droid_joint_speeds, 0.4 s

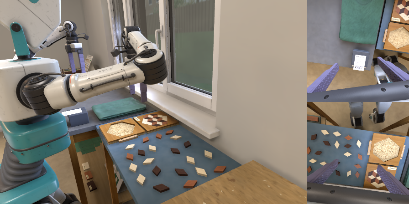R joints 103 41 -78 103 -76 107 -97, 428 -180 251, 0 0 -100, 31 95 0, 128. L joints 126 63 -96 100 -68 113 -140, 400 347 316, 0 0 -100, 0 -100 0, 128. Torso joints 335. Base. Camera -97 -848 505, 64 69 -33, 72 -69 -6

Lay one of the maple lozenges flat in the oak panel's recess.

[0.04, 0.36, -0.26, 0.13, -0.03, -0.21, 0.05, 0.48, 0.00, 0.00, 0.00, 0.00, 0.00, 0.00, 0.00, 0.00, -0.001, 0.000, 0.000, 0.000]
